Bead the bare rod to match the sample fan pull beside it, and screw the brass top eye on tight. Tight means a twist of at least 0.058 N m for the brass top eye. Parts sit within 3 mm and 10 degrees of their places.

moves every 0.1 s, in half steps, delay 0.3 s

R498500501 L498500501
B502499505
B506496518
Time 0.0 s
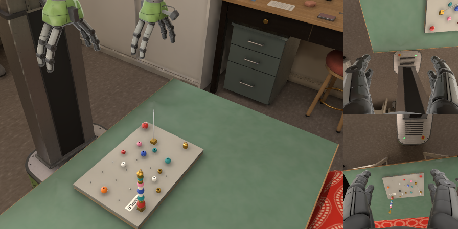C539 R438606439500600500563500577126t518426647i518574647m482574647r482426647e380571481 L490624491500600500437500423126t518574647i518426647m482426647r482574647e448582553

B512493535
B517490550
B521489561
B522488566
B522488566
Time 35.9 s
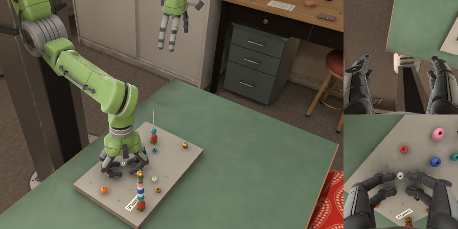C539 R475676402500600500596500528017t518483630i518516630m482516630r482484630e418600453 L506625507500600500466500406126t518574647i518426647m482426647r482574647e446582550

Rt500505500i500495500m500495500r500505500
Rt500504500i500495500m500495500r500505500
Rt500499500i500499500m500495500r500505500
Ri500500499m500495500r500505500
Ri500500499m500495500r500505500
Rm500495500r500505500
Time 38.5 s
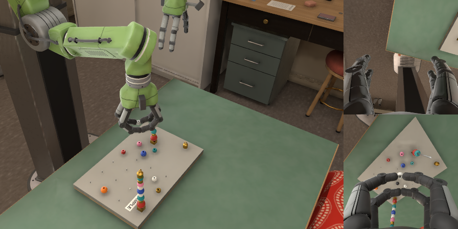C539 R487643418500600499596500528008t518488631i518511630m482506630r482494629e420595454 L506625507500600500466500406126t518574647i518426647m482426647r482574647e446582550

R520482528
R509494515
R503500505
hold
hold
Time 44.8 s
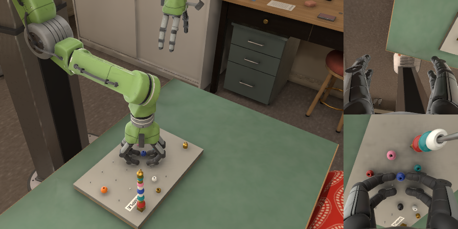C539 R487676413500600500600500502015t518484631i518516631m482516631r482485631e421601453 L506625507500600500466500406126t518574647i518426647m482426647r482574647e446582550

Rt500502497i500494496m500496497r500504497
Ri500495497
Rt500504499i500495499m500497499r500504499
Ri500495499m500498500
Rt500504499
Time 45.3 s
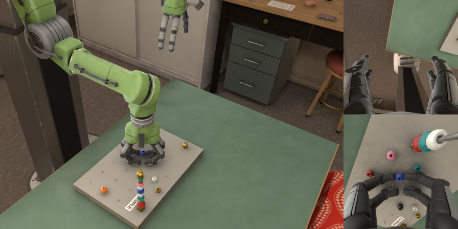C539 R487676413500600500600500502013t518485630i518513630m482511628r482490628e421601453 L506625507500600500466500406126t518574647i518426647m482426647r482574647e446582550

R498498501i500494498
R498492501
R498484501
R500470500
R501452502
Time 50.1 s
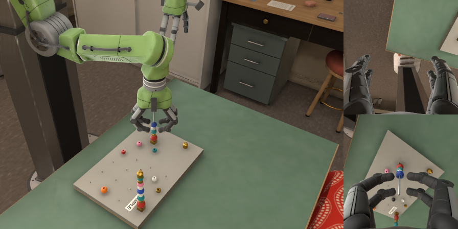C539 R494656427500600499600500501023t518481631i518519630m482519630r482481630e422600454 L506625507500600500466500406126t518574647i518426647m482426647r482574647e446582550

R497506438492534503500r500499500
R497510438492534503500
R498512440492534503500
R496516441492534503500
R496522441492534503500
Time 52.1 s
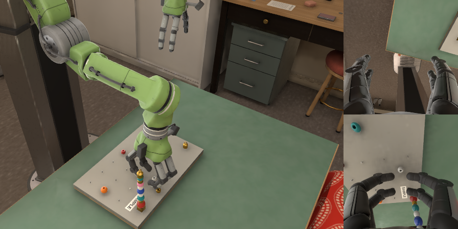C539 R493671391491599489578500437022t518481631i518519631m482519630r482481630e436597442 L506625507500600500466500406126t518574647i518426647m482426647r482574647e446582551

R498508501t500502500i500498500m500498500r500502500
Rt500501499i500498499m500498499r500502499
Rt500503498i500495498m500496498r500505498
Rt500500499i500499500m500499500r500501500
Rt500502500i500496499m500497499r500504499
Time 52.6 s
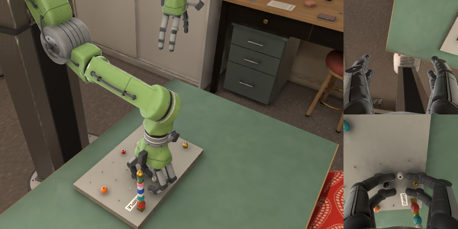C539 R493675391491599489578500437018t518483630i518517630m482517630r482483630e437597441 L506625507500600500466500406126t518574647i518426647m482426647r482574647e446582551

Rt500503502i500498502m500498502r500502502
Ri500496501m500497501r500503501
Rt500504501i500496501m500497501r500503501
Rt500499500i500501500m500496500r500505500
Ri500501500m500495500r500505500
Rr500505500
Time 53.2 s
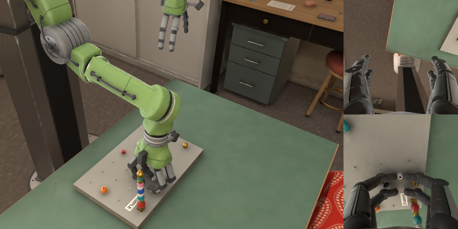C539 R493675391491599489578500437010t518487631i518512631m482513630r482487630e436597441 L506625507500600500466500406126t518574647i518426647m482426647r482574647e446582551

Rm500495500r500505500
Rm500495500
Rt500503499i500496499m500498499r500502499
Rt500505498i500493497m500496497r500505497
Rt500505498m500496496r500505496
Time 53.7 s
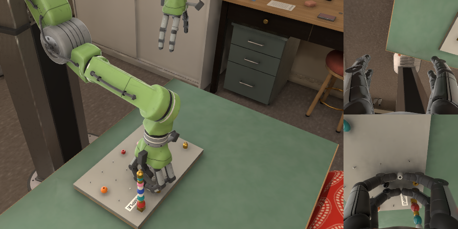C539 R493675391491599489578500437011t518486631i518513631m482507631r482494631e436597441 L506625507500600500466500406126t518574647i518426647m482426647r482574647e446582551

Rm500495497
hold
Rt500504498
hold
hold
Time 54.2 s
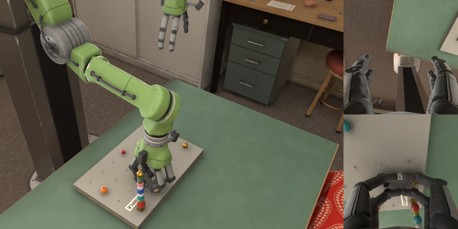C539 R493675391491599489578500437008t518487630i518511630m482506630r482494630e436597441 L506625507500600500466500406126t518574647i518426647m482426647r482574647e446582551

R498492501
R498482501
R498464501
R498446501
R498424501
R499410506
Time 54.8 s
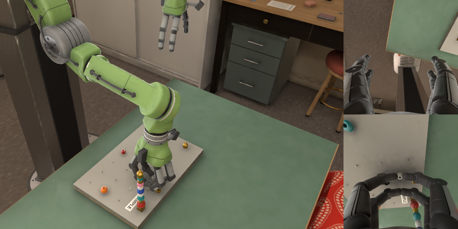C539 R493671391492599489578500437008t518487630i518511630m482506630r482494630e436597442 L506625507500600500466500406126t518574647i518426647m482426647r482574647e446582551

R499408529
R497416556
R494424577
R493434587
R493442594
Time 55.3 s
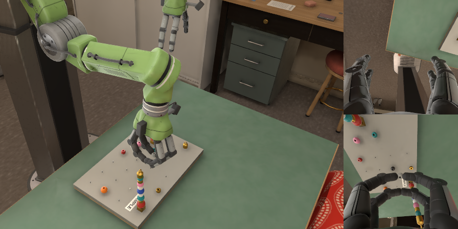C539 R493649396492599489578499437008t518488630i518511630m482506630r482494630e433597445 L506625507500600500467500406126t518574647i518426647m482426647r482574647e446582550

R492450597
R492466590
R494484577
R495504553
R497518530
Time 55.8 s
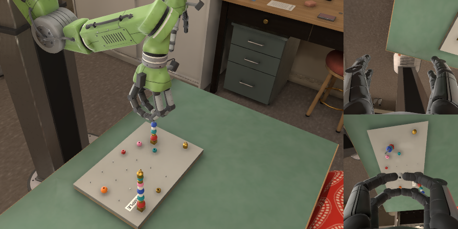C539 R491635420492599488578499437008t518488630i518511630m482506630r482494630e426595453 L506625507500600500466500406126t518574647i518426647m482426647r482574647e446582550

R498516513
R499508503
R498502501
hold
hold
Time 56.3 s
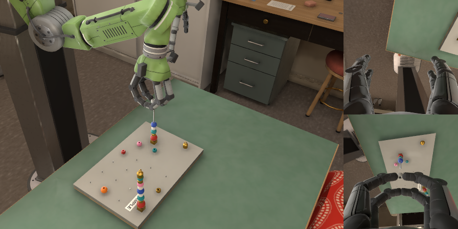C539 R490637428491599489578500437008t518488630i518511630m482506630r482494630e425596455 L506625507500600500466500406126t518574647i518426647m482426647r482574647e446582550

hold
hold
R501510502
R502520503
R499522503
R498516501
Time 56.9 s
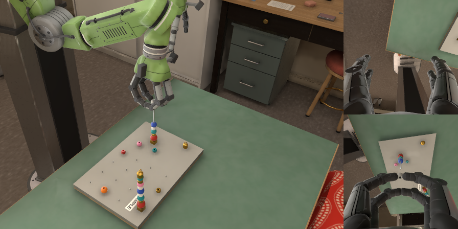C539 R490637428491599489578500437008t518488630i518511630m482506630r482494630e425597455 L506625507500600500466500406126t518574647i518426647m482426647r482574647e446582550

R498516501
R497518499
R498526501
R498536501
R498540501
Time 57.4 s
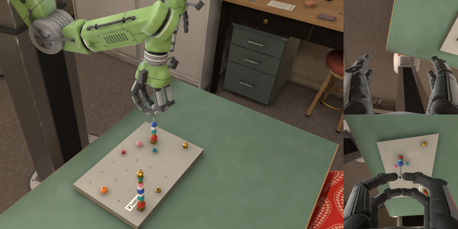C539 R491643428491599489578500437008t518488630i518511630m482506630r482494630e424599455 L506625507500600500466500406126t518574647i518426647m482426647r482574647e446582550

R498538501i500496498m500497498r500503498
R498528501t500501500i500499500m500499500r500501500
R498518501t500499500i500501500m500501500r500499500
R498508501t500498500i500501500m500501500r500499500
R498504501t500498500i500502500m500502500r500498500
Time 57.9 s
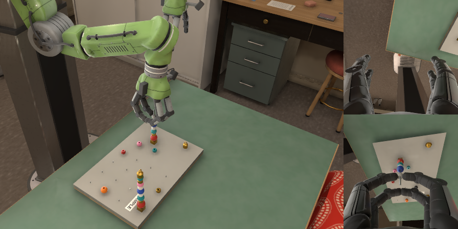C539 R491653428491599489578500437008t518488630i518511630m482506630r482494630e423601455 L506625507500600500466500406126t518574647i518426647m482426647r482574647e446582550

Rt500497500i500503500m500503500r500498500
Rt500495500i500506500m500507500r500493500
Rt500496500i500505500m500509500r500490500
Rt500498500i500503500
hold
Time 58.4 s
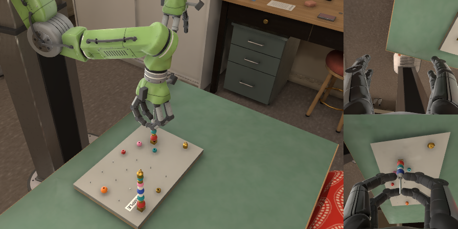C539 R491655428491599489578500437014t518485631i518514631m482509630r482492630e422601456 L506625507500600500466500406126t518574647i518426647m482426647r482574647e446582550

R498496501m500503501
R498486501t500498500i500502500m500503501r500497501
R498472501r500498500
R497454499t500499500m500502500r500498500
R494442499
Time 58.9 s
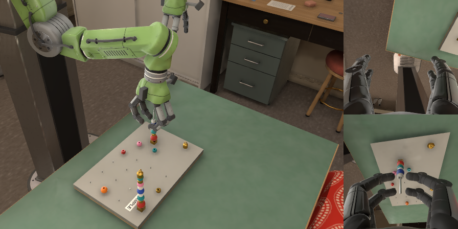C539 R491654428491599489578500437020t518481631i518518631m482518630r482482630e422601456 L506625507500600500466500406126t518574647i518426647m482426647r482574647e446582550

R483446496500504500500
R470464490501506502500
R464512487499508503500
R464558487498508501500
R469580488500506500500
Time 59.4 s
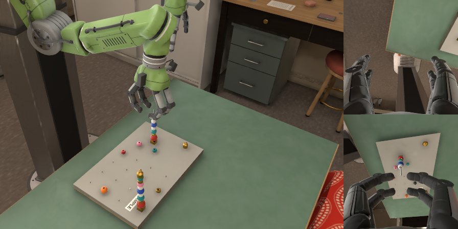C539 R489642428492599489577499436024t518480631i518520631m482520631r482480631e421599456 L506625507500600500466500406126t518574647i518426647m482426647r482574647e446582550

R476582491500506500500
R481574495
R485562498499502498500
R490546499499502498500
R494530501
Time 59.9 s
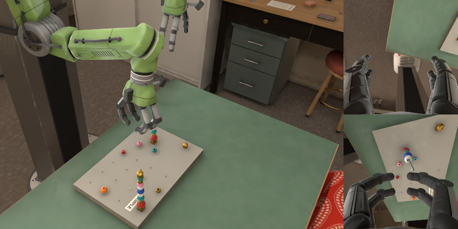C539 R481659424489599490573501431024t518480631i518520631m482520631r482480631e415602457 L506625507500600500467500406126t518574647i518426647m482426647r482574647e446582550

R498516501
hold
R499500498
R497500499
hold
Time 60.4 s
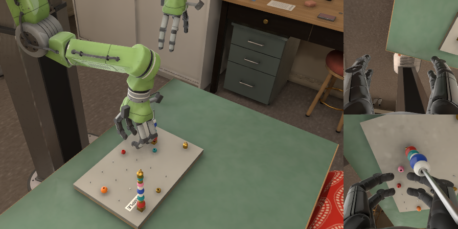C539 R479668424490599490572500431024t518480631i518520631m482520631r482480631e414603458 L506625507500600500466500406126t518574647i518426647m482426647r482574647e446582550

hold
hold
R499510503
R501522502
R500528500
R497526499t500502500i500498500m500498500r500502500
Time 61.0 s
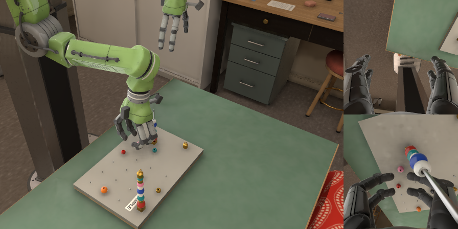C539 R479668424490599490572500431024t518480631i518520631m482520631r482480631e413603458 L506625507500600500466500406126t518574647i518426647m482426647r482574647e446582550

R497518502t500503499i500496499m500496499r500503499
R498508501t500501500i500498500m500498500r500502500
R500502500
Ri500501500
hold
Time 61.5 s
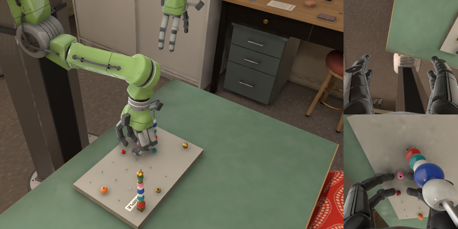C539 R479675424490599490572500431019t518482630i518518631m482518630r482482630e414603458 L506625507500600500466500406126t518574647i518426647m482426647r482574647e446582550

Rt500502500i500497500m500497500r500503500
Rt500505500i500495500m500495500r500505500
Rt500505500
Rt500504500i500495500m500495500r500505500
Rt500499499i500499499m500499499r500501499
Rt500501498i500496497m500497498r500503498
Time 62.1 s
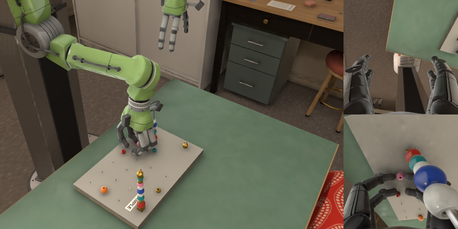C539 R479675424490599490572500431013t518485631i518514631m482514631r482486630e414603458 L506625507500600500466500406126t518574647i518426647m482426647r482574647e446582550

Rt500502498i500495497m500497498r500503498
Rt500504498m500496498r500504498
Ri500495499r500503499
Rt500504499
Ri500495498m500498500r500502500
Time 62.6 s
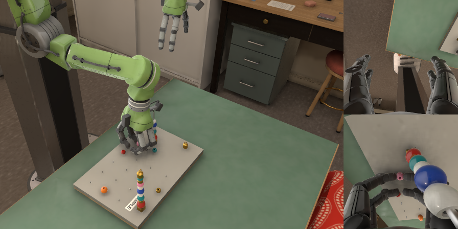C539 R479675424490599490572500431011t518485630i518513630m482510629r482490629e414603458 L506625507500600500466500406126t518574647i518426647m482426647r482574647e446582550

R498498501t500504499i500494498
R498494501
R498486501
R498472501
R498456501
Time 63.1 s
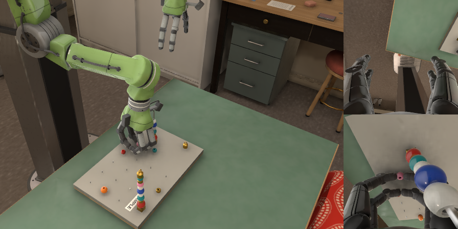C539 R479675424490599490572500431010t518486631i518512631m482507628r482493628e414603458 L506625507500600500466500406126t518574647i518426647m482426647r482574647e446582550

R498440501
R500428500
R505422504
R513418506
R522418510
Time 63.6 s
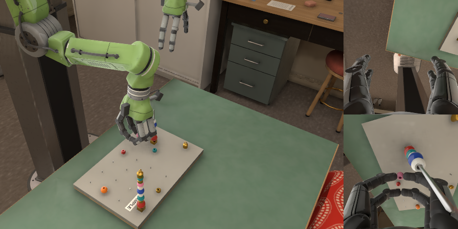C539 R479662424491599490572499431010t518486631i518512631m482507628r482493628e413602458 L506625507500600500466500406126t518574647i518426647m482426647r482574647e446582550

R529422513
R532432513
R530446514
R525468513
R517486508
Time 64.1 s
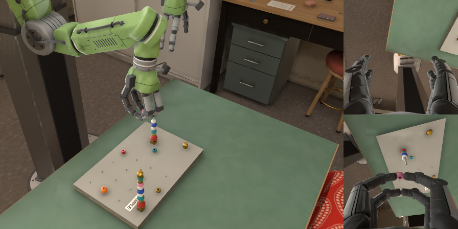C539 R486641426491599489572499431010t518486631i518512631m482507628r482493628e421599456 L506625507500600500466500406126t518574647i518426647m482426647r482574647e446582550

R509496504
R503500501
hold
hold
hold
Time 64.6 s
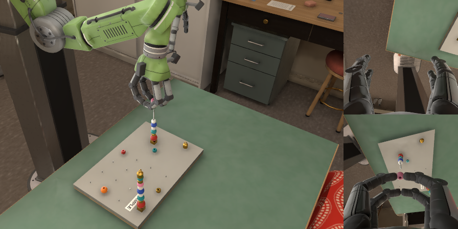C539 R490637428490599490572500431010t518486631i518512631m482507628r482493628e425597455 L506625507500600500466500406126t518574647i518426647m482426647r482574647e446582550

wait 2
R498510501e496492500 Le500502500
R500522500
R500522500
R498518501
R498516501
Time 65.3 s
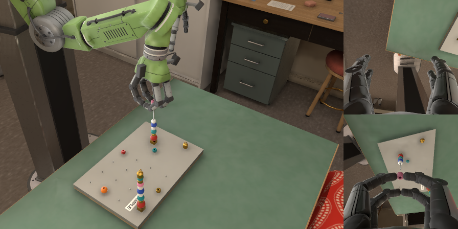C539 R490639428490599490572500431010t518486631i518512631m482507628r482493628e425596455 L506624507500600500466500406126t518574647i518426647m482426647r482574647e446582550

R498520501
R498534501
R497546502t500503499i500495498
R498536501t500501499i500498499
R497520499t500499500i500501500m500501500r500499500
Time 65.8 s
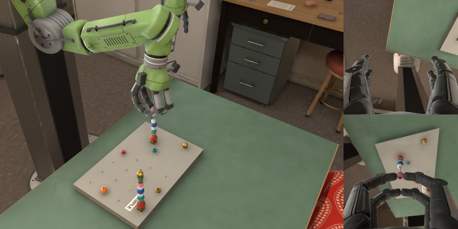C539 R490646428490599490572500431010t518486631i518512631m482507628r482493628e424599455 L506625507500600500466500406126t518574647i518426647m482426647r482574647e446583550

R497510499t500499500m500502500r500498500
R498504501t500498500i500502500m500503500r500497500
Rt500497500i500502500m500503500r500497500
Rt500494501i500506500m500508501r500492501
Rt500496499i500505499m500508501r500492501
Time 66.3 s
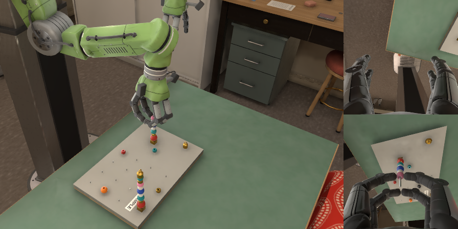C539 R490652428490599490572500431013t518485631i518514631m482509628r482491628e423600455 L506625507500600500466500406126t518574647i518426647m482426647r482574647e446582550

Rt500499499m500507501r500493501
Rm500504501r500496501
R498496501i500499500e502514499
R498486501i500499500m500501501r500499501e503512498
R498470501e506502499
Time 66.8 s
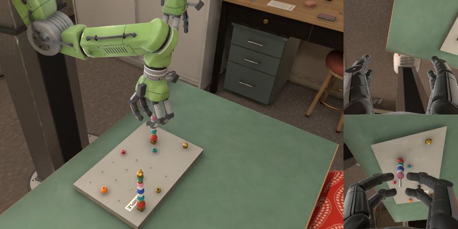C539 R490652428490599490572500431023t518481630i518519630m482518630r482482629e423600455 L506625507500600500466500406126t518574647i518426647m482426647r482574647e446582550

R501450497
R500442488500496500500
R504452460501484502500
R509472431501474502500
R513496412500468500500
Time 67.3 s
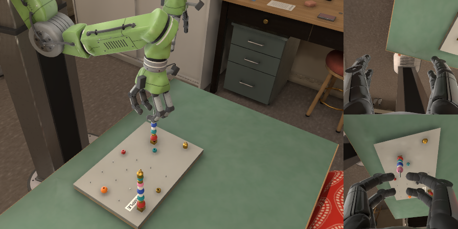C539 R490643427491599489573499432021t518481630i518518630m482519630r482481630e424600455 L506625507500600500467500406126t518574647i518426647m482426647r482574647e446583550

R514514409500466500500
R512526413498468501500
R511532415497468499500
R511540420499470498500
R512548424499472498500
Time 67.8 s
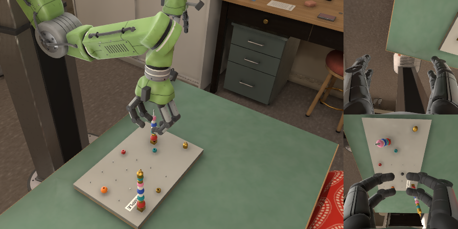C539 R494643405493599488589501454021t518481630i518518630m482519630r482481630e432598448 L506625507500600500467500406126t518574647i518426647m482426647r482574647e447583550

R512558432499472498500
R510564440498476497500
R505564455498482497500
R504560472498488497500
R502546487
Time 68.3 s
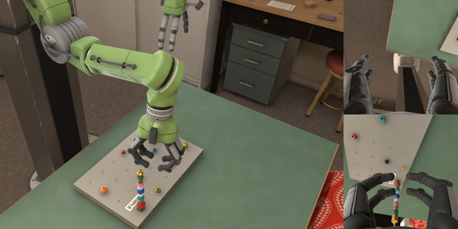C539 R497657385496599487598501479021t518481630i518518630m482519630r482481630e438596439 L506625507500600500466500406126t518574647i518426647m482426647r482574647e446583550

R501532497497498499500
R500516500
R499508503
hold
hold
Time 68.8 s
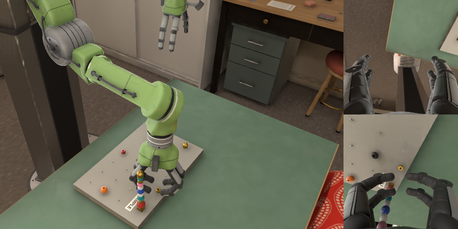C539 R498668380497599486599501484021t518481630i518518630m482519630r482481630e440596437 L506625507500600500466500406126t518574647i518426647m482426647r482574647e446583550

hold
R499510503
R500522504
R500528504
R499526503t500502500i500498500m500498500r500502500
R498518501i500497499m500497499r500503499
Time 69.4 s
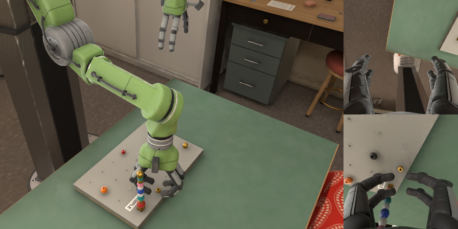C539 R498670381497599486599501484021t518481630i518518630m482519630r482481630e440596436 L506625507500600500467500406126t518574647i518426647m482426647r482574647e446583550

R498508501i500498500m500498500r500502500
R498502501t500501499i500498499m500498499r500502499
Rt500501501i500500501m500500501r500500501
Rt500501499i500497499m500497499r500502499
Rt500502501i500498501m500498501r500502501
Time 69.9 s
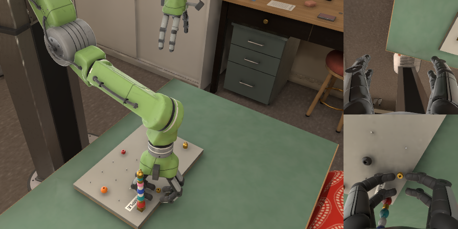C539 R498675381497599486599501484017t518483630i518516630m482516630r482484630e441596436 L506625507500600500466500406126t518574647i518426647m482426647r482574647e446583550

Rt500505500i500495500m500495500r500504500
Rr500504501
Rt500504500i500495500m500495500r500505500
Rt500498500i500500501m500495500r500505500
Rt500498500i500501500m500495500r500505500
Rm500495500r500505500
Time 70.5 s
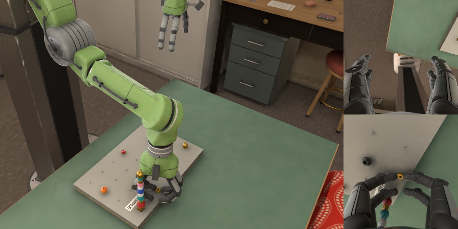C539 R498675381497599486599500484009t518488631i518512631m482512630r482488631e441596436 L506625507500600500466500406126t518574647i518426647m482426647r482574647e446583550

Ri500500499m500496500r500505500
Rt500503499i500495498m500498498r500502498
Rt500505498i500492497m500495497r500504497
Rt500506500i500495500m500497499r500503499
Rt500502499i500499499m500497499r500504499
